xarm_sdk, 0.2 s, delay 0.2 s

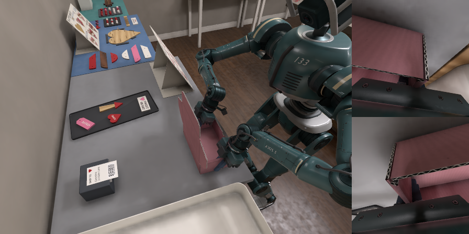R 468 -49 25, 43 -1 -90, 0 100 -1, 8. L 457 176 21, 48 -1 -88, 0 100 -1, 10. Base. Camera 695 557 756, -15 -69 -71, -96 27 -5
right.set_servo_cartesian([468.0, -48.8, 25.1, -179.3, 25.6, -179.4])
right.set_gripper_position(65)
left.set_servo_cartesian([457.2, 176.4, 21.5, -179.2, 28.9, -179.5])
left.set_gripper_position(74)
base.move(0.0, 0.0, 0.0)

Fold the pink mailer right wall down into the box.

right.set_servo_cartesian([469.3, -49.8, 15.2, -179.5, 29.7, -179.5])
right.set_gripper_position(67)
left.set_servo_cartesian([455.7, 180.5, 7.1, -179.6, 29.9, -179.6])
left.set_gripper_position(67)
